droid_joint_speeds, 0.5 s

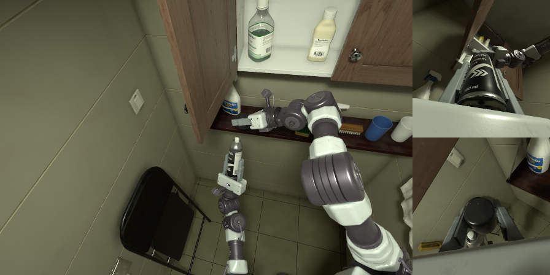R joints 147 -11 118 100 72 -6 24, 633 -317 1367, 83 17 -53, -8 -91 -41, 49. L joints 45 -15 -51 59 20 49 -115, 580 -224 1278, 20 -47 86, -98 -9 18, 49. Torso joints 780. Camera 292 116 2020, 47 -37 -80, -74 -66 -13

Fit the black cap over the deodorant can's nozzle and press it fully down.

[0.12, -0.03, 0.19, 0.20, -0.02, 0.01, -0.11, 0.56, 0.00, 0.00, 0.00, 0.00, 0.00, 0.00, 0.00, 0.62, -0.001]
